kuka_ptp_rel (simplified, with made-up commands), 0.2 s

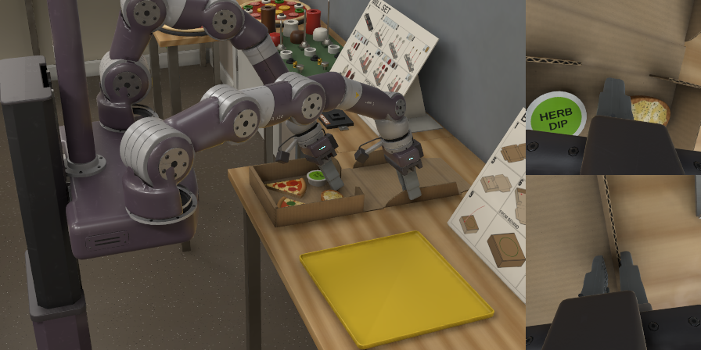R joints -20 79 3 34 -15 50 28, 670 -11 973, 29 -10 -95, 0 -99 11, 18. L joints -4 20 70 63 84 16 -72, 525 92 961, 41 -31 -86, -1 -94 34, 0. Torso joints 836. Base. Camera -118 -1418 1896, 25 84 -49, 96 -30 -1

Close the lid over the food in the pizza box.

R: PTP_REL {A1 0.06, A2 1.46, A3 -0.95, A4 -1.42, A5 0.28, A6 0.94, A7 -0.43}
R: GRIP(17.7)
L: PTP_REL {A1 -0.02, A2 1.50, A3 0.28, A4 -1.71, A5 0.27, A6 -0.12, A7 -0.37}
L: GRIP(0.3)
